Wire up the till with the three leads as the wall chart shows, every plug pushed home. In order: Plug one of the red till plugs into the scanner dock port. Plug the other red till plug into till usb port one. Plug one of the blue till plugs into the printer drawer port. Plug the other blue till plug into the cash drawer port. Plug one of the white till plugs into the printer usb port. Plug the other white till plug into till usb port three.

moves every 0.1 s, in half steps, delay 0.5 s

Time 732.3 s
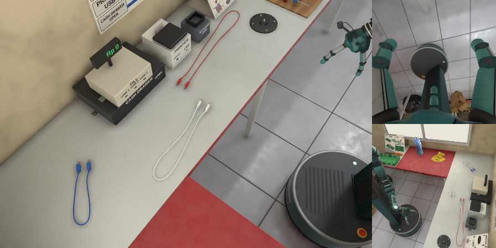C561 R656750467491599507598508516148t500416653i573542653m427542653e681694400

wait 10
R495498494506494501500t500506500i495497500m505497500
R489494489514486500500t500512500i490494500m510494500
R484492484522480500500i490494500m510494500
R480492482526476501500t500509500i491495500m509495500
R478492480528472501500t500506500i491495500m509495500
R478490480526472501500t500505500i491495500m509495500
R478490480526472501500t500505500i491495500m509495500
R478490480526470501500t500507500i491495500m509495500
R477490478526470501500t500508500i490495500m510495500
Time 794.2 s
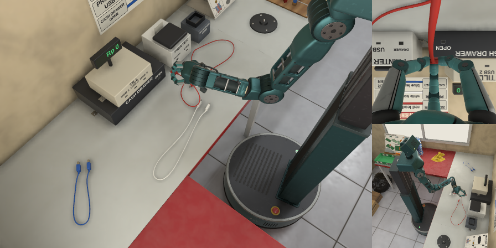C561 R483754461434554551426458448006t500484651i514508651m498501649e571730417

R562512586t501520488i476481481m512492491
R562512586t501520488i476481481
R564514585t501520488i476481481m512493492
R564514585t501520488i476481481
R560514586t501521488i476481480
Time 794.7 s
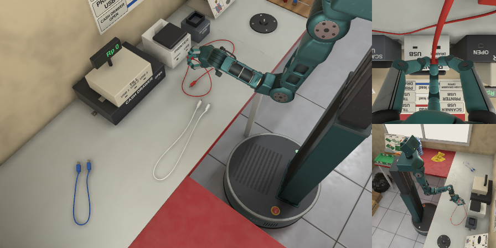C561 R499757482433554551426458448006t500484651i514508651m498501649e584733419

R557514590t501521488i476481480
R546518585t501521488i476481480m511493492
R522518568t501521487i476480480
R501516544t501521488i476480480m511493493
R494510521t501521488i476480480
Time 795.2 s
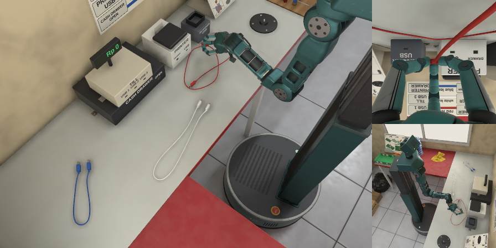C561 R517761507433554551426458448006t500484651i514508651m498501650e588733421

Rt501521488i476480480m510494493
Rt501520488i476480481m510494494
Rt501518490i480482484m506496496
R500502500502502502500t501515491i482483486m504498497
R496508502505502506500t501516491i482483486
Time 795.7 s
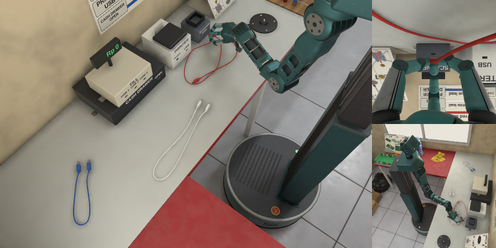C561 R524765524433554552426458448006t500484651i514508651m498501650e585732429

R493516505505502509500t501516491i482483486
R493518505507500511500t501516491i482483486m505497498
R493516505507500509500t501516491i482483486
R493508505t501516491i482483486
R491502507t501516492i482483486
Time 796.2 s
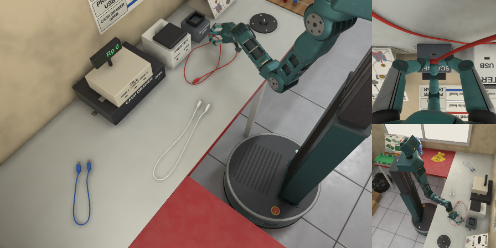C561 R524766525434553553425458448006t500484651i514508651m498501650e584732430

Rt501516491i482483485m504497497
Rt501516491i482483485
Rt501516491i482483486
Rt501517491i482483486m504497498
Rt501517491i482483486
